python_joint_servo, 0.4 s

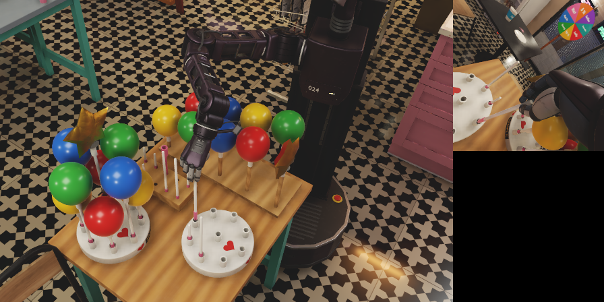R joints 111 49 -108 89 70 -61 43, 616 -252 271, 9 -13 -99, 100 3 8, 1, tips 13 31 104, 20 44 105, 6 46 105, -8 35 51, -18 33 47. Torso joints 598. Base. Camera 1314 43 1204, -65 -20 -74, -34 94 4
arm.servo_j([1.937, 0.863, -1.879, 1.557, 1.224, -1.059, 0.751])
arm.gripper.move(0.001)
arm.move_thumb(0.013, 0.031, 0.104)
arm.move_index(0.020, 0.044, 0.105)
arm.move_middle(0.006, 0.046, 0.105)
arm.move_ring(-0.008, 0.035, 0.051)
arm.move_little(-0.018, 0.033, 0.047)
torso.move(0.598)
base.move(0.000, 0.000, 0.000)

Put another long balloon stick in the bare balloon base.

arm.servo_j([1.900, 0.867, -1.884, 1.563, 1.187, -1.032, 0.777])
arm.gripper.move(0.000)
arm.move_thumb(0.014, 0.034, 0.103)
arm.move_index(0.020, 0.043, 0.105)
arm.move_middle(0.006, 0.045, 0.104)
arm.move_ring(-0.008, 0.034, 0.051)
